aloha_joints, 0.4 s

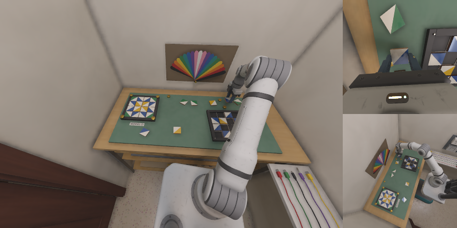R joints 15 47 76 0 56 64, 688 -168 66, 0 0 -100, -98 -20 0, 47. Torso joints 467. Base. Camera -1 162 672, 61 10 -78, 16 -99 0
[0.261, 0.822, 1.332, -0.005, 0.984, 1.116, 0.43, 0.467, 0.000, 0.000, 0.000]

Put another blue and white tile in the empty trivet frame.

[0.239, 0.641, 1.659, 0.000, 0.845, 1.167, 0.33, 0.467, 0.000, 0.000, 0.000]
